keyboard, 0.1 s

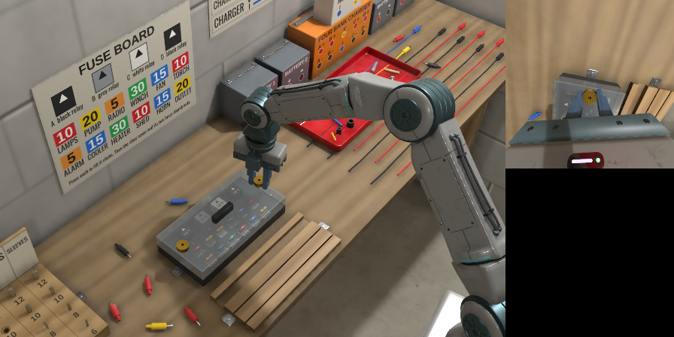R 27 1078 996, 0 100 0, 91 1 -41, 24. Base. Camera 1150, 1 72 69, 100 -1 0

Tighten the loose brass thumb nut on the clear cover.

> f1 e12 x24
